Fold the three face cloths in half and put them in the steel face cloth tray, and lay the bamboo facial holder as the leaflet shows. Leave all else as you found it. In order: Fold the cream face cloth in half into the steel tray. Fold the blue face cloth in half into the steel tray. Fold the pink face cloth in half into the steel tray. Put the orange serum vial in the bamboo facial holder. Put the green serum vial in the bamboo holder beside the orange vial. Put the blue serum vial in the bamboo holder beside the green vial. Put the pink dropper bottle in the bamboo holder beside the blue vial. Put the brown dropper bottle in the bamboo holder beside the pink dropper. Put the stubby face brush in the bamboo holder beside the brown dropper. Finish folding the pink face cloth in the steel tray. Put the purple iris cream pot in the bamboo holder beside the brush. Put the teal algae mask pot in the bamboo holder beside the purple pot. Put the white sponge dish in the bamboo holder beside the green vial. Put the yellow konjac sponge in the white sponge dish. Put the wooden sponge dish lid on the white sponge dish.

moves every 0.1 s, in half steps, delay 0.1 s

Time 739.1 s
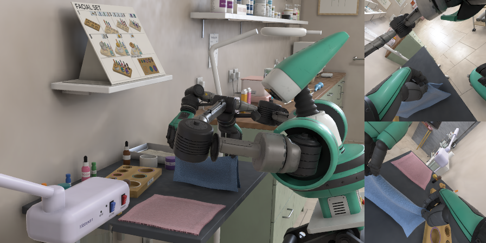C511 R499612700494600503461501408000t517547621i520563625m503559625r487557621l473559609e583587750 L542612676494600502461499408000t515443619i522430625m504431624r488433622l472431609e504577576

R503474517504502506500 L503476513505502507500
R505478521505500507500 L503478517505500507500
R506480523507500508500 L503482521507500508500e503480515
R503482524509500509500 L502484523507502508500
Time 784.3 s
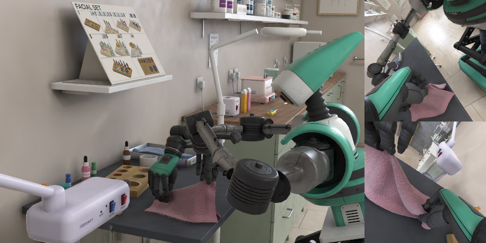C511 R485638636498600497445496416001t517534626i525549625m503552626r487547622l472549609e563595712 L518616609491600503461500408000t515449620i521432625m504435624r487435622l472433609e534586509

hold
Ri497480490
Ri497479490
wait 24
R498496499 L500498500
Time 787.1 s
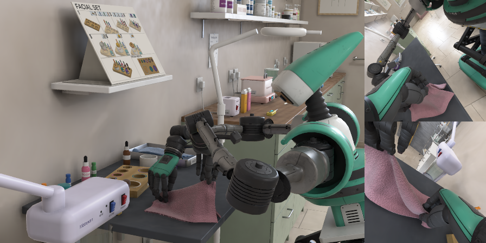C511 R485638636498600497445496416001t515536625i522551626m503552626r487547622l472549609e563595712 L518616609491600503461500408000t515449620i521432625m504435624r487435622l472433609e534586509

R498490499
R498486499500498500500 L500496500
R499484497
R499482497503498499500
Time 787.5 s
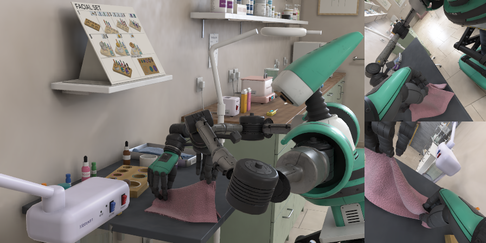C511 R485636636499600497446496416001t515536625i522552626m503552626r487547622l472549609e562595711 L518615609491600503461500408000t515449620i521432625m504435624r487435622l472433609e534586509

R498480499503496499500 L501498498
R498478499503496499500 L501496498
R500478500 L502496501
R499478497503498499500 L502496501
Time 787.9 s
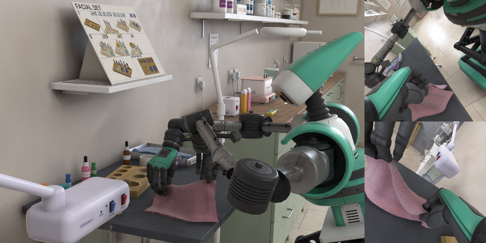C511 R484632636499600498448498415001t515536625i522552626m503552626r487547622l472549609e561593710 L518615609491600503461500408000t515449620i521432625m504435624r487435622l472433609e534586509

R498476499503496499500 L502496501
R496474498 L500494500
R497474496500496500500 L499494502
R500476496500494500500 L501492503499500497500
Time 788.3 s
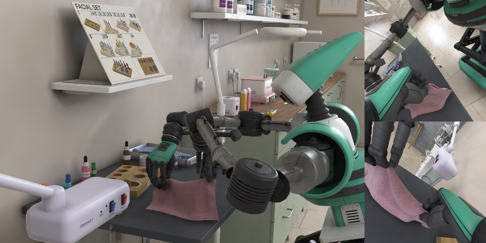C511 R484626635500600500450499414001t515536625i522552626m503552626r487547622l472549609e560590709 L518614609491600503461500408000t515449620i521432625m504435624r487435622l472433609e534586510

R497476496 L503492504
R495474497500496500500 L503492504499500497500
R497474496501496498500 L503492504497500496500
R497474496500494500500 L501490503497500496500
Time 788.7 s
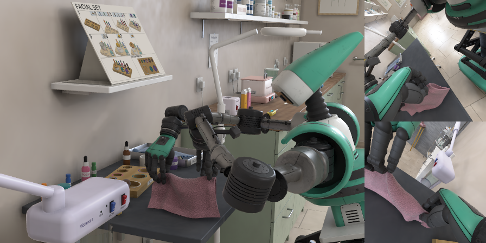C511 R483621634500600499453499412001t515536625i522552626m503552626r487547622l472549609e559588707 L518612610493600503461500408000t515449620i521432625m504435624r487435622l472433609e533586511

R496476498 L501490503499500497500
R495476497500496500500 L503490504499500497500
R496476496500496500500 L503492504499500497500
R497478496500496500500 L501492503499500497500
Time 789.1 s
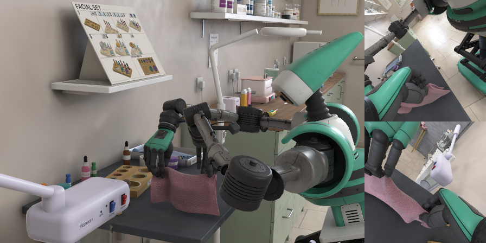C511 R482616634500600499456499410001t516536625i522552626m503552626r487547622l472549609e558586705 L519610611496600501461500408000t515449620i521432625m504435624r487435622l472433609e531585512

R496478498500496500500 L501492503499500497500
R496478498500496500500 L501492503499500497500
R497480496500496500500 L501494503499500497500
R497482496502496501500 L501494503499500497500
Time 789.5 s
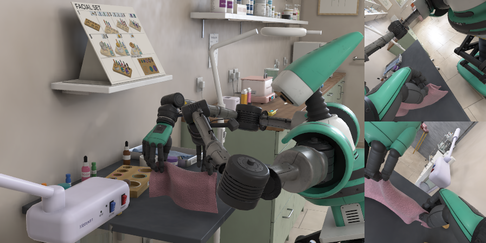C511 R482612633500600499458499409001t516536625i522552626m503552626r487547622l472549609e557584703 L519609611498600501461500408000t516449620i521432625m504435624r487435622l472433609e530585513

R498484499 L503494504499500497500
R499486497500498500500 L502494501
R499486497 L502494501
R498490499500498500500
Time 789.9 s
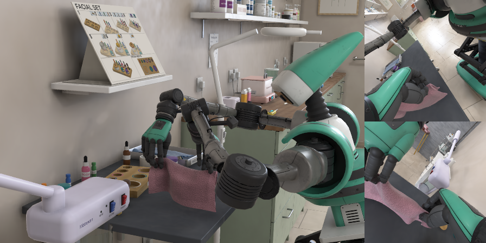C511 R481609633500600500460500408001t516536625i522552626m503552626r487547622l472549609e556582701 L519608612499600500461500408000t516449620i521432625m504435624r487435622l472433609e529585514

R500496500
hold
hold
hold
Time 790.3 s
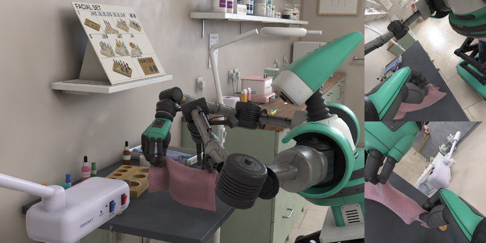C511 R481608633500600500461500408001t516536625i522552626m503552626r487547622l472549609e556581700 L519608612499600500461500408000t516449620i521432625m504435624r487435622l472433609e529585514

hold
hold
hold
hold
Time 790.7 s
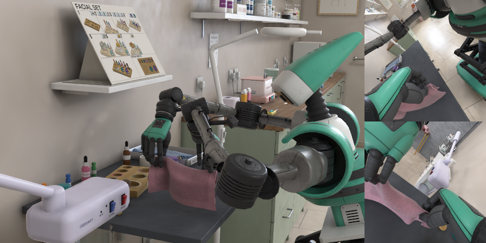C511 R481608633500600500460500408001t516536625i522552626m503552626r487547622l472549609e556581700 L519608612499600500461500408000t516449620i521432625m504435624r487435622l472433609e529585514

hold
hold
hold
hold
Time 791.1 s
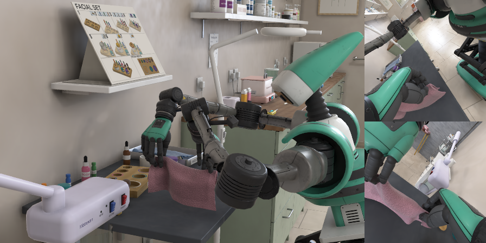C511 R481608633500600500460500408001t516536625i522552626m503552626r487547622l472549609e556581700 L519608612499600500461500408000t516449620i521432625m504435624r487435622l472433609e529585514

hold
hold
hold
R501492507501500503500 L506492505
R502486514 L511486514501502503500
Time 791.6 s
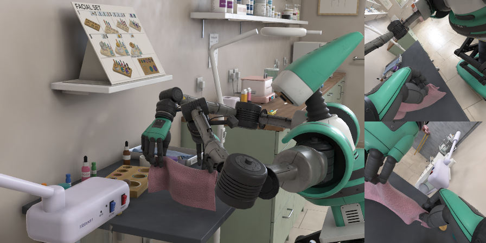C511 R481608633500600500460500408001t516536625i522552626m503552626r487547622l472549609e556581700 L519608612499600500461500408000t516449620i521432625m504435624r487435622l472433609e529585514

R501482521502500505500 L516484522502502505500
R502482523504500506500 L517484524504500506500
R504482527504500506500 L516484526
R508484529504498504500 L517484529503500504500
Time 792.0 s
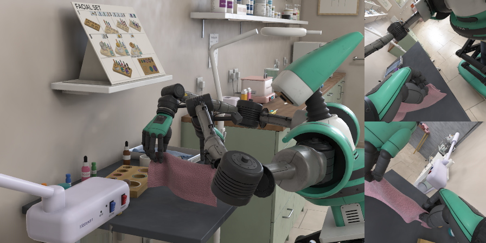C511 R481605637496600501460500408001t516536625i522552626m503552626r487547622l472549609e557580703 L522605616496600501460500408000t516449620i521432625m504435624r487435622l472433609e526584517

R510488534503500504500 L519486534504500504500
R512490538503500504500 L519490537504500504500
R518492540503500504500 L519494541504502504500e481486529
R519492543504500504500 L519494543504502504500
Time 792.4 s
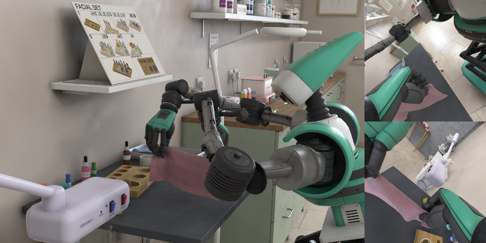C511 R482602644493600504460500408001t516536625i522552626m503552626r487547622l472549609e560579708 L525602623493600504460501408000t515449620i521432625m504435624r487435622l472433609e523583522

R519494546 L520494544
R519496546503500504500 L521496547503500504500
R520496548503500504500 L520496548504500504500
R522496549505500503500 L520496548504500504500
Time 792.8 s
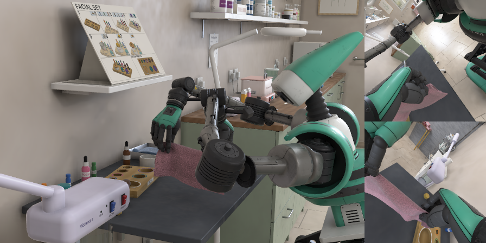C511 R486601653490599506460501408001t516536625i522552626m503552626r487547622l472549609e566580716 L529601632491599506459502409000t515449620i521432625m504435624r487435622l472433609e518580529

R522496549505502503500 L521494547504500504500
R522496549 L521494547504500504500
R522494549503500504500 L522494549504500504500
R522494549504500504500 L522496549504502504500e487482547
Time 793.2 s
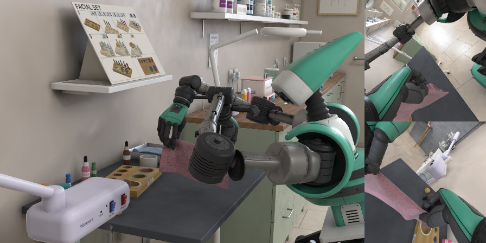C511 R490601663487599509459503409001t516536625i522552626m503552626r487547622l472549609e572580722 L533600641488599508459503409000t515449620i521432625m504435624r487435622l472433609e514578539

R522496549504500504500 L522496549504502504500e489480544
R522496549504500502500 L521494547504500504500
R522496549504500502500 L521496547
R521494547504500504500 L519494546505500503500
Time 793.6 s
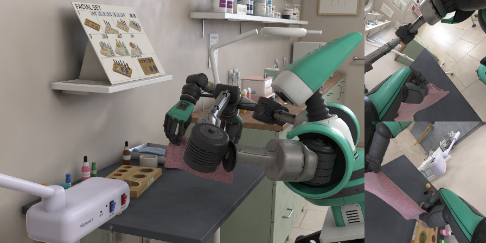C511 R495600675484598511459504409001t516536625i522552626m503552626r487547622l472549609e579581728 L538600653485598511459504409000t515449620i521432625m504435624r487435622l472433609e511575549

R519496546 L519496546504502504500
R520496544504500502500 L520496544504502504500
R519496543504502502500 L519496543
R518496540504502502500 L519496539504500502500
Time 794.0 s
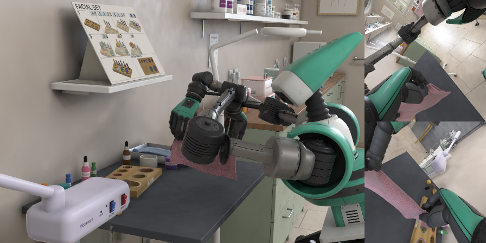C511 R499599685482597513459505409001t516536625i522552626m503552626r487547622l472549609e586582733 L542599663482597514458505410000t515449620i521432625m504435624r487435622l472433609e510572559

R517496538503500504500 L515496537504500504500e504482536
R518496536503500504500 L516496535
R516496535504500502500 L515496532503500504500
R513498531504500502500 L514498530504500502500
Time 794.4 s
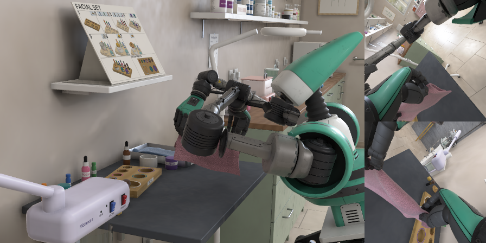C511 R503598693479597516458506409001t516536625i522552626m503552626r487547622l472549609e592582735 L545598671480597516458506410000t515449620i521432625m504435624r487435622l472433609e510569567

R511496528 L511496526504500502500
R511496523502500501500 L510496521
R507498513502500501500 L507498513501500503500
hold
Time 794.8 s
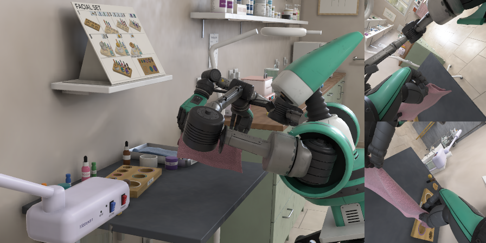C511 R505598700478596517458507410001t516536625i522551626m503552626r487547622l472549609e596583737 L548597677479596517457507410000t515449620i521432625m504435624r487435622l472433609e511568573

hold
hold
hold
hold
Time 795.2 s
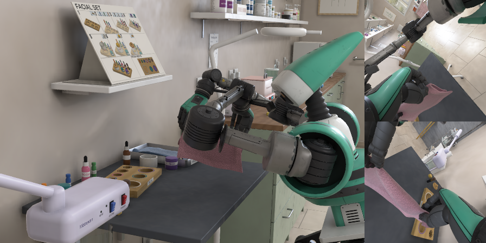C511 R506598700478596518458507410001t516536625i522551626m503552626r487547622l472549609e596583737 L548598678478596518457507410000t515449620i521432625m504435624r487435622l472433609e511568574

hold
hold
hold
hold
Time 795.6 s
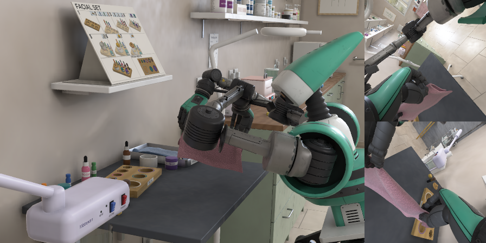C511 R506598700478596518458507410001t516536625i522551626m503552626r487547622l472549609e596583737 L548598678478596518457507410000t515449620i521432625m504435624r487435622l472433609e511568574

hold
hold
hold
hold
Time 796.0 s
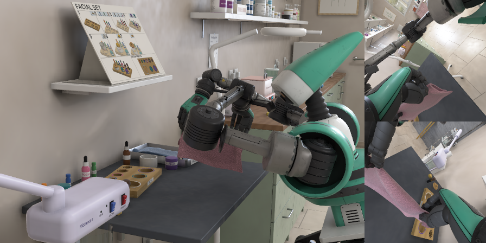C511 R506598700478596518458507410001t516536625i522551626m503552626r487547622l472549609e596583737 L548598678478596518457507410000t515449620i521432625m504435624r487435622l472433609e511568574

hold
hold
hold
hold
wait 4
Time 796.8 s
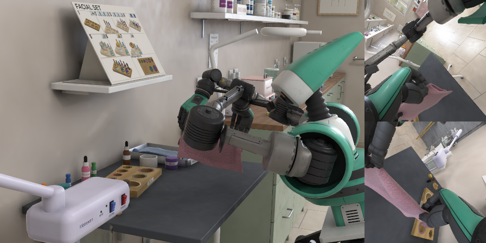C511 R506598700478596518458507410001t516536625i522551626m503552626r487547622l472549609e596583737 L548598678478596518457507410000t515449620i521432625m504435624r487435622l472433609e511568574

hold
hold
hold
hold
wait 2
